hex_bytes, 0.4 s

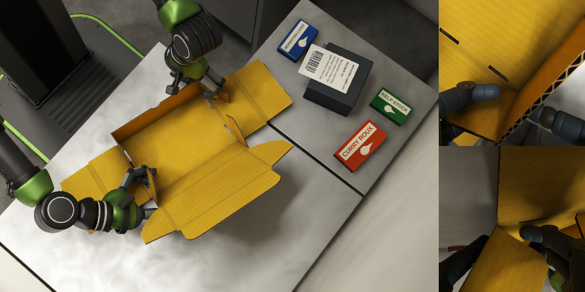R -126 1216 229, 57 59 58, -71 -2 71, 35, tips 0 -31 145, 12 17 139, -12 26 145. L -29 1228 448, 29 93 -23, -83 36 42, 14, tips 0 14 125, 12 -19 128, -12 -15 128. Base. Camera 2030, 1 97 25, 100 -1 0

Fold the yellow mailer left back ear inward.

7FE7FE805800800800D878008008008008008008008008007FC7FD803800800800BB180085A81E8007F080C800796816800800800
